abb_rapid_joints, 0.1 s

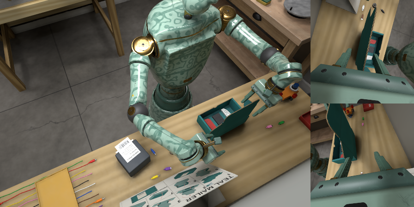R joints 79 34 -47 65 143 -109 -27, 598 -166 172, -4 77 -63, 100 2 -4, 70. L joints 86 15 -46 78 136 -135 21, 541 43 221, -7 -44 -90, -100 -2 9, 64. Torso joints 300. Base. Camera 791 -535 1027, -48 24 -84, 47 88 -2
T_ROB_R: MoveAbsJ [78.7,33.6,-47.4,64.8,143.2,-109.3,-26.7], vmax, fine, tool0;
T_ROB_R: g_MoveTo 69.7;
T_ROB_L: MoveAbsJ [86.3,15.1,-46.2,77.8,136.1,-134.7,21.5], vmax, fine, tool0;
T_ROB_L: g_MoveTo 63.6;
Set_torso [299.5];
Set_base [0.0,0.0,0.0];

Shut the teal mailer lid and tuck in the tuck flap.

T_ROB_L: MoveAbsJ [86.3,15.2,-46.3,78.0,136.3,-134.7,21.6], vmax, fine, tool0;
T_ROB_L: g_MoveTo 23.6;
